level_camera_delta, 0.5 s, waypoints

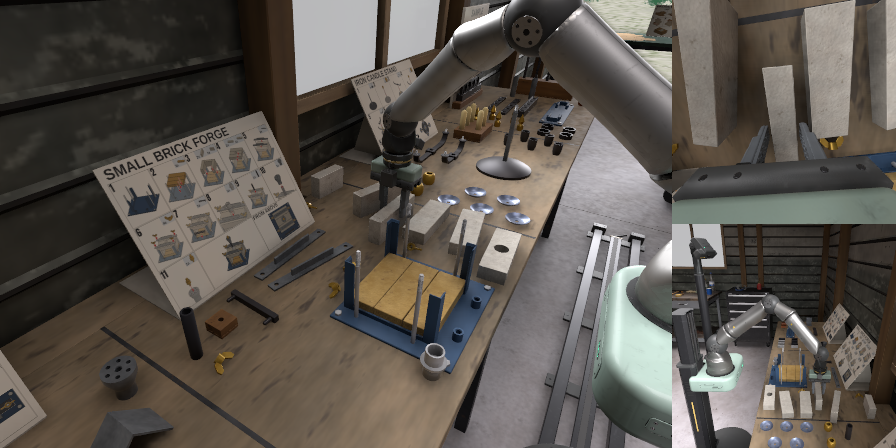R 140 500 898, 0 100 0, 81 0 -59, 42. Base. Camera 556, 0 52 86, 100 0 0

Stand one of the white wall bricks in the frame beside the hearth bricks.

R500500500500500500458
